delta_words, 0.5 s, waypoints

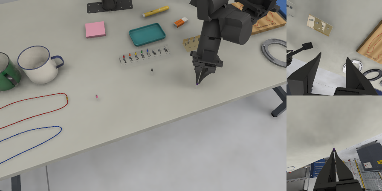R 170 567 395, -13 82 -56, 97 0 -23, 5. L 293 479 579, 0 100 -6, 82 3 57, 75. Camera 607, -1 86 51, 100 1 0

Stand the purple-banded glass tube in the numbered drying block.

R left 3 up 16 away 4 ccw 2 close 2 L right 0 tipaway 0
